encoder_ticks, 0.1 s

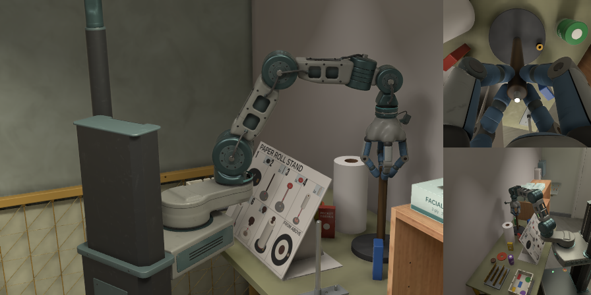R joints 18 38 22 81 0 77 90, 449 -399 240, 0 0 -100, -83 -56 0, 17, tips 0 -18 156, 18 0 156, 0 18 157, -18 0 156. Torso joints 589. Base. Camera -1121 -1092 808, 75 60 -28, 62 -78 -3
2254,2481,2295,2974,2054,2924,3067,17,0,-18,156,18,0,156,0,18,157,-18,0,156,589,0,0,2048

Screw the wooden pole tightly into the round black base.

2222,2522,2310,2960,2055,2923,3378,2,0,10,138,-21,0,126,0,-23,126,21,0,126,589,0,0,2048
